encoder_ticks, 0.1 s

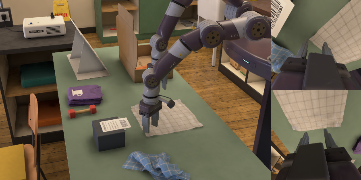R joints -11 42 32 77 -1 30 -83, 485 -105 104, 0 -1 -100, 100 9 -1, 54. L joints -8 74 12 50 0 44 -44, 586 112 42, 0 0 -100, -79 -61 0, 50. Torso joints 812. Base. Camera 917 1208 815, -21 -86 -47, -97 24 -1
1919,2523,2408,2922,2041,2389,1100,54,1954,2891,2181,2614,2050,2549,1547,50,812,0,0,2048

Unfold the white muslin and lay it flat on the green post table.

1919,2523,2408,2922,2041,2388,1100,54,1949,2822,2216,2683,2047,2514,1492,52,812,0,0,2048
